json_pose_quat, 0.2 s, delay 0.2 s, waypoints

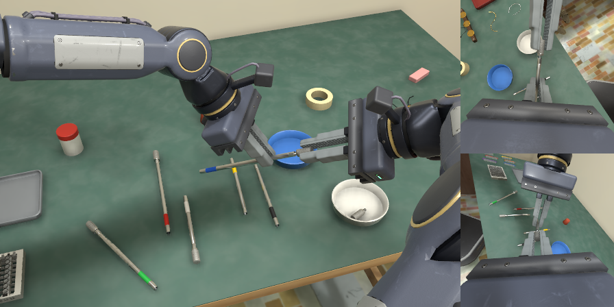R 629 -145 172, 0 85 -53, 88 25 40, 11. L 628 -76 138, 17 -51 -84, -99 -9 -14, 7. Camera 131 -233 655, 65 29 -70, 38 -92 -2
{"right": {"position": [0.629, -0.145, 0.172], "rotation": [0.249, -0.449, -0.751, -0.416], "gripper": 0.011}, "left": {"position": [0.628, -0.076, 0.138], "rotation": [0.133, 0.696, -0.660, 0.249], "gripper": 0.007}}

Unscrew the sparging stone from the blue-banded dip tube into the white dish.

{"right": {"position": [0.630, -0.146, 0.172], "rotation": [0.014, -0.032, -0.874, -0.484], "gripper": 0.000}, "left": {"position": [0.627, -0.075, 0.138], "rotation": [0.133, 0.698, -0.658, 0.249], "gripper": 0.000}}
